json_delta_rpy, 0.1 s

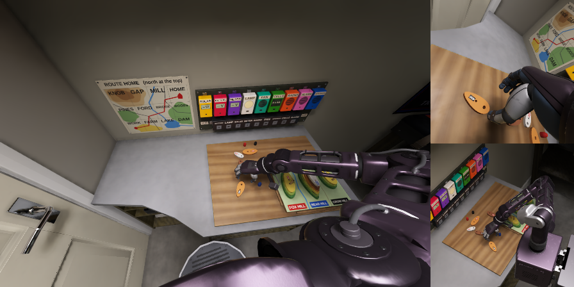R 358 -232 107, 0 0 -100, 62 78 0, 47, tips 13 10 105, 18 69 106, 4 69 105, -11 70 102, -23 71 92. Base. Head -17 50. Camera 124 -26 682, 62 -19 -77, -29 -96 0

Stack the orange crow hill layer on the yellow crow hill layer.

{"arm": {"position": {"x": 0.1, "y": 1.2, "z": 0.0}}}
